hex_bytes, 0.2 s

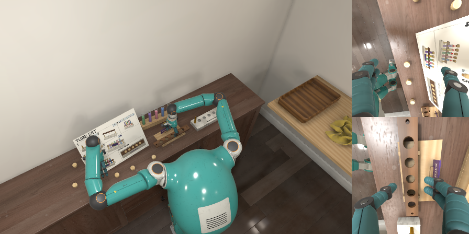R -5 1503 1099, -1 100 0, -58 0 81, 57, tips 0 -37 146, 12 37 147, -12 37 147. L -413 1406 785, 1 100 0, -36 0 93, 126, tips 0 75 145, 12 -74 147, -12 -74 147. Base. Camera 2382, 1 77 63, 100 -2 0

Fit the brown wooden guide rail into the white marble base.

7F27F38F081C7FF7E28BE800800800800800800800800800800800800800800800000800800800800800800800800800800800800
